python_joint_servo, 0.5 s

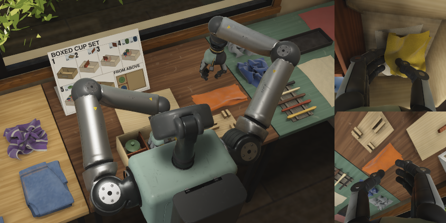R joints 144 47 -143 97 -77 32 73, 521 -392 223, 0 0 -100, 59 81 0, 24, tips 0 -22 145, 23 20 147, 0 20 147, -23 20 147. L joints 111 -3 -111 113 -58 9 -63, 357 -90 46, 0 -7 -100, 2 -100 7, 21, tips 0 20 145, 23 -19 147, 0 -19 147, -23 -19 147. Torso joints 614. Base. Camera -525 382 1554, 55 -30 -78, -42 -91 5
right.servo_j([2.514, 0.813, -2.497, 1.691, -1.352, 0.567, 1.275])
right.gripper.move(0.024)
right.move_thumb(0.000, -0.022, 0.145)
right.move_index(0.023, 0.020, 0.147)
right.move_middle(0.000, 0.020, 0.147)
right.move_ring(-0.023, 0.020, 0.147)
left.servo_j([1.929, -0.052, -1.933, 1.976, -1.017, 0.149, -1.102])
left.gripper.move(0.021)
left.move_thumb(0.000, 0.020, 0.145)
left.move_index(0.023, -0.019, 0.147)
left.move_middle(0.000, -0.019, 0.147)
left.move_ring(-0.023, -0.019, 0.147)
torso.move(0.614)
base.move(0.000, 0.000, 0.000)

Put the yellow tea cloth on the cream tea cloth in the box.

right.gripper.move(0.025)
right.move_thumb(0.000, -0.023, 0.145)
left.servo_j([1.943, -0.100, -1.934, 1.940, -1.058, 0.197, -1.095])
left.gripper.move(0.022)
